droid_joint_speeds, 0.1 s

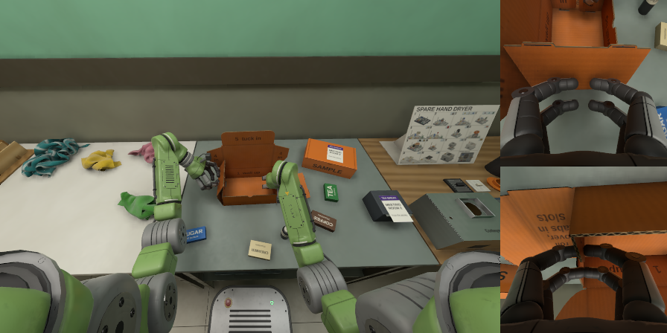R joints -13 -19 58 76 141 106 67, 558 -108 49, 46 1 -89, -3 100 0, 0, tips 18 -8 130, 18 7 129, -18 6 129, -18 -5 128. L joints 12 11 41 61 146 164 114, 540 147 92, -5 -60 -80, -100 0 6, 14, tips 18 15 131, 18 -15 129, -18 -15 131, -18 15 130. Torso joints 679. Base. Head 0 50. Camera 107 1 702, 65 0 -76, 0 -100 0

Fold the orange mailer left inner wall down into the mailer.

[0.00, 0.00, 0.00, 0.00, 0.00, 0.00, 0.00, 1.00, 0.000, 0.000, 0.000, 0.000, 0.000, 0.000, 0.000, 0.000, 0.000, 0.000, 0.000, 0.000, -0.13, 0.07, -0.29, 0.22, 0.25, -0.28, 0.35, 0.89, 0.000, 0.000, 0.000, 0.000, 0.000, 0.000, 0.000, 0.000, 0.000, 0.000, 0.000, 0.000, 0.000, 0.000, 0.000, 0.00, 0.00, 0.00]
